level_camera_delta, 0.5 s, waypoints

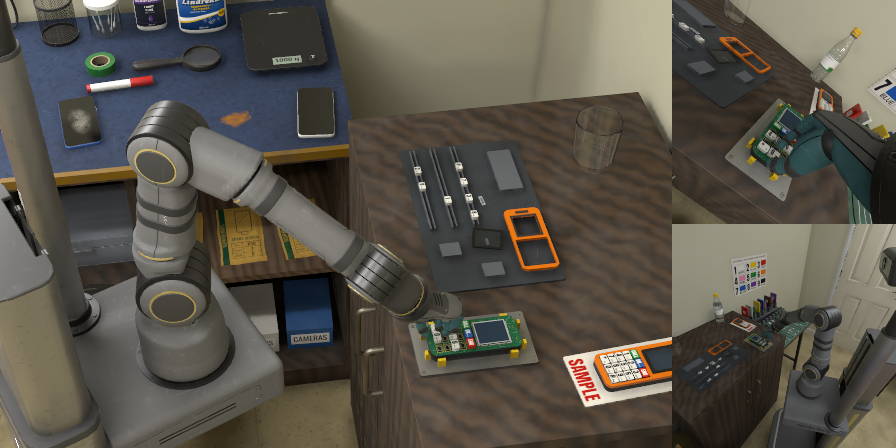R 129 1259 1050, -6 98 17, 99 4 13, 9, tips 13 25 105, 12 56 106, 6 37 58. Base. Camera 1305, -1 70 71, 100 1 0

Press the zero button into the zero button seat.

R492506497499497508498t500501499i500497499m500500503 B500500500
